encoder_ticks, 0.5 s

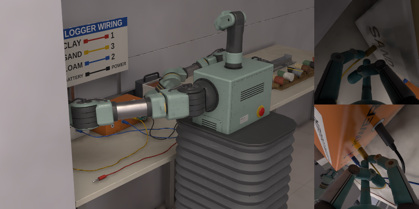R joints 83 34 -98 107 -130 47 58, 545 -4 906, 35 56 -75, -87 -9 -48, 13, tips 0 28 102, 9 6 146, -4 -3 141. L joints 86 63 -97 70 -100 62 -28, 614 498 905, 43 -12 -89, 86 -24 45, 20, tips 0 -28 100, 12 -5 142, -11 -6 141. Torso joints 359. Base. Camera -1026 1478 1821, 65 -66 -37, -71 -70 0
2988,2431,928,3268,572,2586,2704,13,0,28,102,9,6,146,-4,-3,141,3031,2764,944,2843,909,2756,1733,20,0,-28,100,12,-5,142,-11,-6,141,359,0,0,2048

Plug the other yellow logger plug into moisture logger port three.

2989,2430,928,3267,570,2588,2705,0,0,28,101,2,2,142,3,-5,136,3030,2765,944,2843,911,2756,1731,22,0,-27,100,13,-7,146,-13,-8,146,359,0,0,2048
